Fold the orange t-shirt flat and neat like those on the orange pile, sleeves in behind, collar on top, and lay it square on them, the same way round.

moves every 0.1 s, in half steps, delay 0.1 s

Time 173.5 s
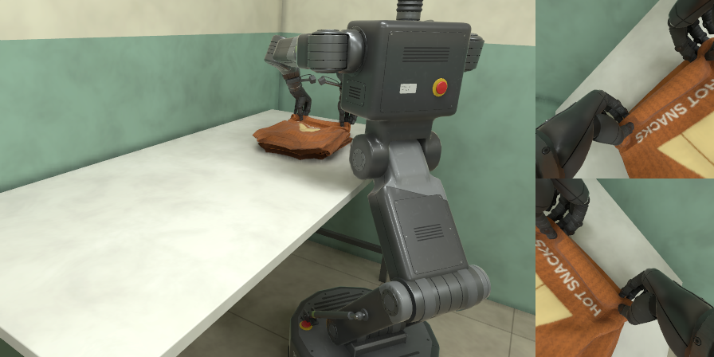C522 R582601662496599487532514594004t513539623i522557626m504558625r487553622l472553609e645513645 L542601687491599489435486425003t520459623i521440625m504443625r487447622l472445609e514528602

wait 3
R503502499 L503500499
R504506502 L504504502
R504508504 L505508503
R504508504t504519493 L505508503
R505504507503500499500t504514495i498492497m500496498r500500499l500502500 L504502504504500497500t497490496i500510497m500503499r500499500l500498500
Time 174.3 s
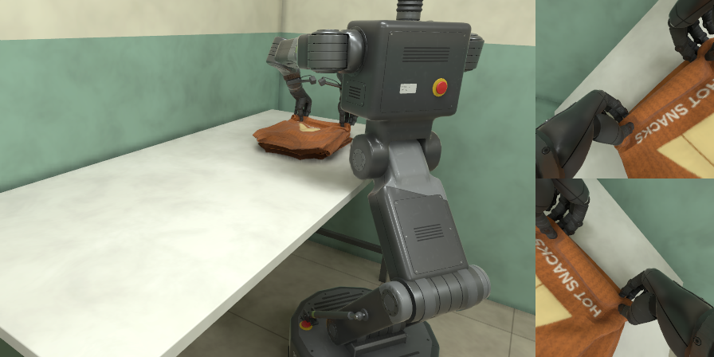C522 R582602663496599487532514594004t513539623i522557626m504558625r487553622l472553609e646513645 L542602687491599489436486425003t520459623i521440625m504443625r487447622l472445609e516529603

R504500509507500499500t503503499i499498499m500499499r500504500l500506500 L506498505507500495500t496500500i500504499m500499500r500495500l500494500
R504498506510500498500t502494501i499505500m500504500r500508499l500509500 L506498505508500493500t495509502i500499500m500496500r500492500l500492500
R501496503511500496500t502495501i500502500m500501500r500506500l500507500 L505498503508500493500
R501496503509500496500t502490501i499507500m500506500r500509499l500508500 L502496501507500495500t495511501i500495500m501494500r500492500l500493500e490496497
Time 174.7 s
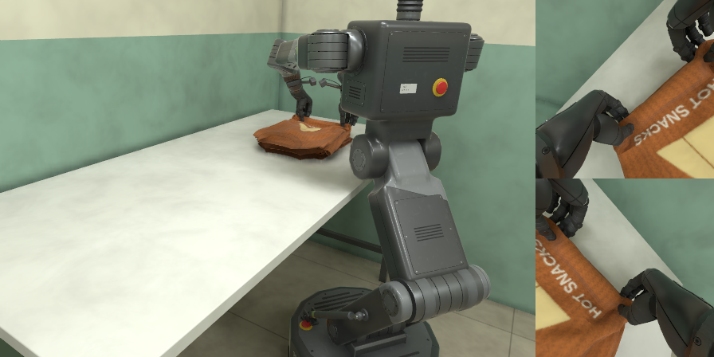C522 R583603665496600491532510594007t514537624i521559626m504560626r487557622l472559609e646514645 L543603689494600493435490425007t518462624i521439626m504440625r487443622l472440609e516531603

R501496503509500496500t501494501i500502500m500502500r500503500l500503500 L500494500507500495500t497506500i500498499m500498500r500497500l500497500
R502496501508500497500t501490500i500506500m500506500r500506500l500507500 L502494501508500493500t497510500i500495500m500495500r500494500l500494500
R502496501510500498500t500497500i500501500m500501500r500501500l500502500 L504496500508500493500t500502500i500499500m500499500r500498500l500498500
R501494503511500496500t500494500i500506500m500506500r500506500l500507500 L502496501507500495500t501504500i500495500m500494500r500494500l500494500
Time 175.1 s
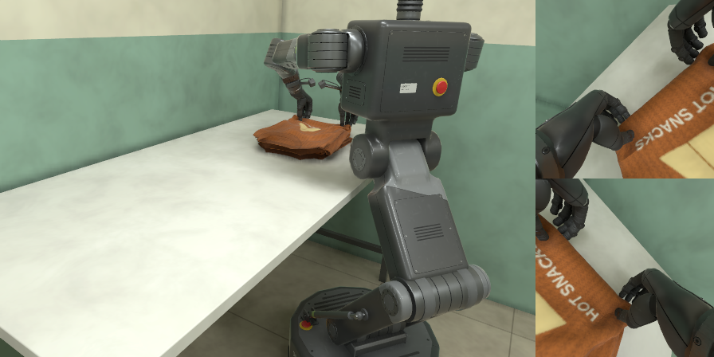C522 R583603666499600497532503595021t515528625i521564626m504564626r487564621l472565609e644514645 L544602690498600498435497424021t514472625i521436625m504436625r487436622l472434609e513530602

R501496503509500496500t499500500i500502500m500502500r500502500l500502500 L503494499507500495500t501500500i500498500m500498500r500497500l500497500
R501496503508500497500t500496500i500506500m500506500r500506500l500506500e489494499 L504494500508500493500t501504500i500494500m500494500r500494500l500494500
R502496501508500497500 L502494501508500493500
R500494500
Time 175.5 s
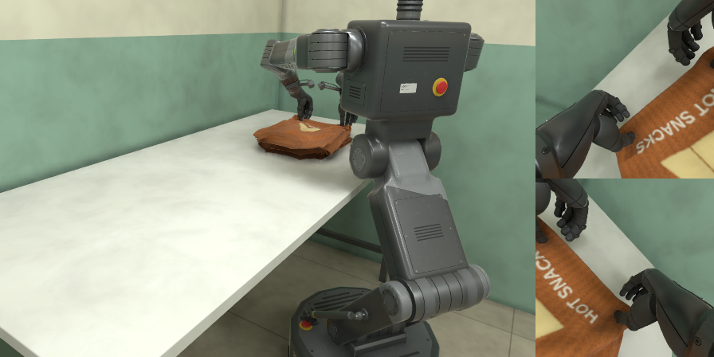C522 R584602667501600504532496595029t515524625i521568626m504569626r487569621l472571609e642513645 L545602691503600504435504424029t514475625i521432625m504431625r487431622l472429609e510531600

R501498498503500499500 L501498498
hold
R501498498
hold
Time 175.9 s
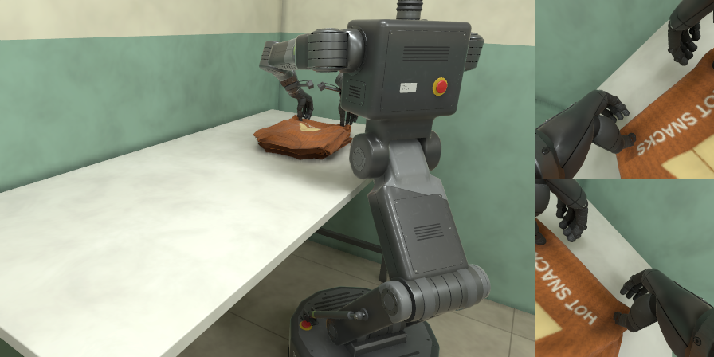C522 R584602667502600507532493595035t515522625i521572626m504572626r487572621l472574609e641513645 L545602691504600506435507424035t515478625i521428625m504428625r487428622l472426609e510531600

R499490497 L500488496
R499474497 L500472496500498500500
R498458495497500501500 L498454495499496502500
R497450492 L496448491497494501500
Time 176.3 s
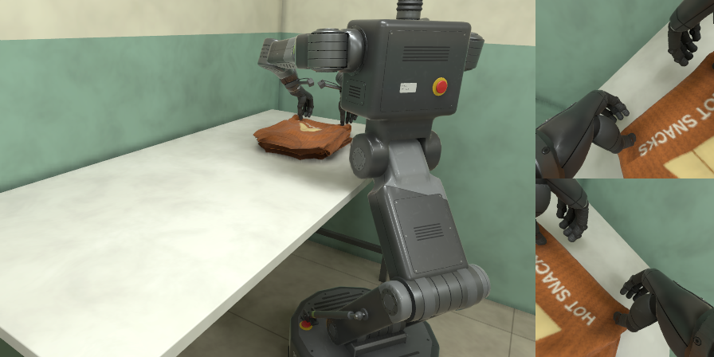C522 R584598667502600506532493595035t515522625i521572626m504572626r487572621l472574609e642511645 L545598691504600505436507424035t515478625i521428625m504428625r487428622l472426609e508530600

R496450489497498501500 L495446488496494503500
R495450487493496501500e512468495 L492448485494492504500
R492452480490494502500e516466495 L486450479493490505500
R487450473487490503500e514468494 L480450472493488505500e481436488
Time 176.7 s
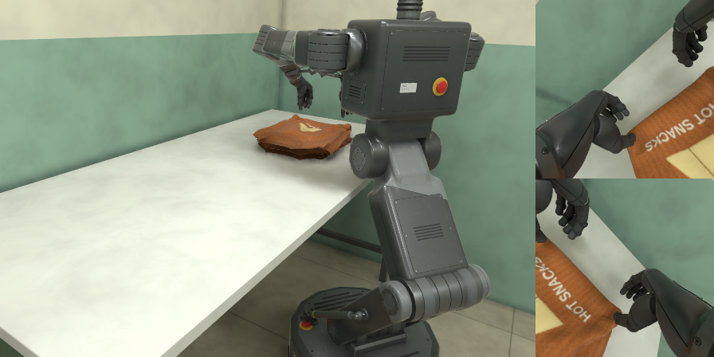C522 R583587664501600501529499596035t515522625i521572626m504572626r487572621l472574609e645503643 L543586688501600501441502420035t515478625i521428625m504428625r487428622l472426609e504517598

R485450463487490503500e514470494 L471448463491488504500
R480450454487490505500e508472493 L464448455491488504500
R477454448486490502500 L459454448490488506500
R472458439486488502500 L453458441490488506500
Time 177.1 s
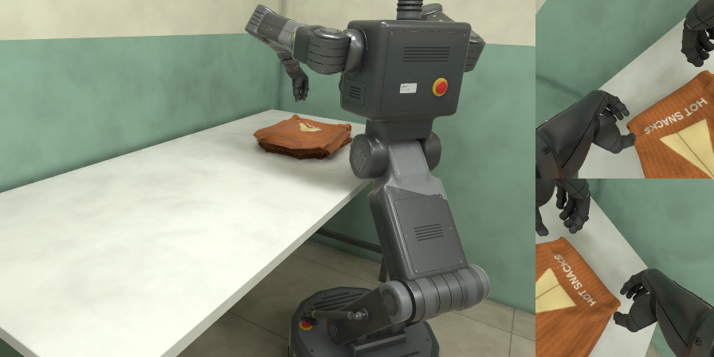C522 R579578657498600493523507597035t515522625i521572626m504572626r487572621l472574609e647499642 L537577681498600496447496415035t515478625i521428625m504428625r487428622l472426609e499506594

R469462433487488503500 L447462436491490504500
R468470430487490503500 L444470432491490504500
R469476433487492503500 L445478435491490504500e453474450
R470482434487492503500 L449482437491492504500e452490452
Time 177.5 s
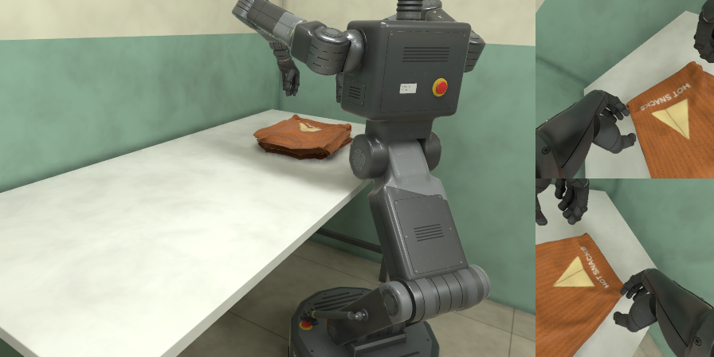C522 R572571641498598482514518597035t515522625i521572626m504572626r487572621l472574609e643495641 L524570665495599489455488411035t515478625i521428625m504428625r487428622l472426609e487494582

R473486437490494502500 L452488440494492504500e452500452
R475490443492494503500 L455494446494492504500
R481494457495496502500 L467494459
R494498477 L484496479e484506483
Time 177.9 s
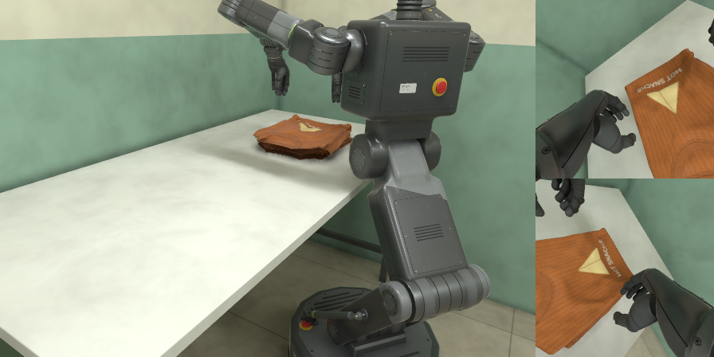C522 R567569630497597477510523597035t515522625i521572626m504572626r487572621l472574609e638494641 L516569655493599485460484410035t515478625i521428625m504428625r487428622l472426609e480493574

R501498494 L498498495499500502500
hold
hold
L504498497
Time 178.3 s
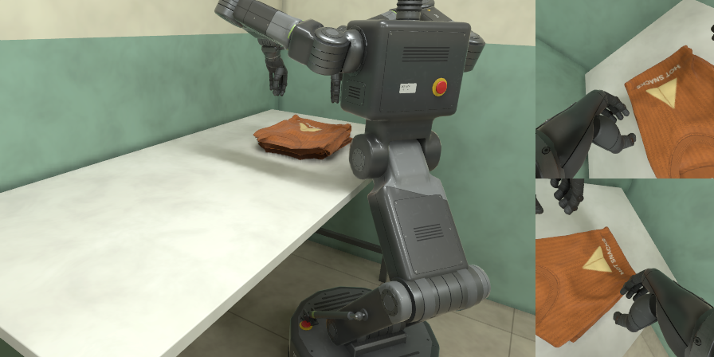C522 R566569628498597476510524597035t515522625i521572626m504572626r487572621l472574609e637494640 L514569654493599485460483410035t515478625i521428625m504428625r487428622l472426609e478493571

hold
Lt512495500i500490500m500496501r500499500
Lt538478494i502469498m500479504r500489502l499496500
Lt551457479i504445485m500453500r498464499l495485498
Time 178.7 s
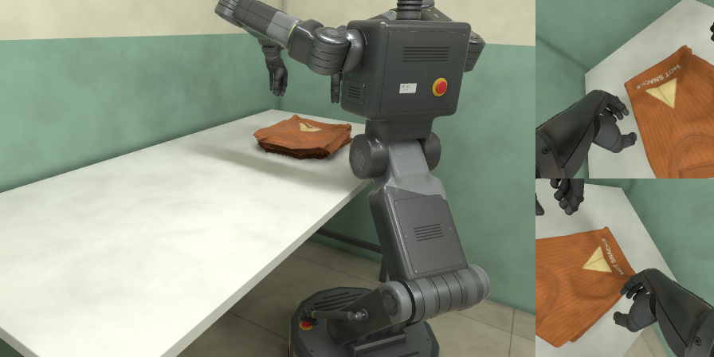C522 R566569628498597476510524597035t515522625i521572626m504572626r487572621l472574609e637494640 L514569654493599484460483410037t521476625i521423626m504426626r487427622l472426609e478493571

Lt541441463i505441473m500430481r497445489l492471492
Lt507436454i504462477m501442475r496447481l490463483
Lt490456467r497462477l493470482
Lt485476482i501493493m500488489
